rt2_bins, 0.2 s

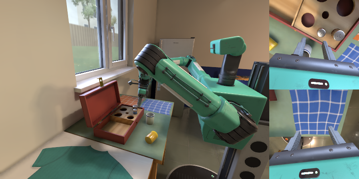R 441 -301 185, 0 0 -100, 15 -99 0, 80. L 533 -25 128, 14 14 -98, 30 -95 -9, 47. Base. Camera 289 775 516, 31 -90 -31, -94 -33 2

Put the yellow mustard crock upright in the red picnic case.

0 128 128 128 128 128 128 70 105 156 130 138 108 172 146 128 128 128
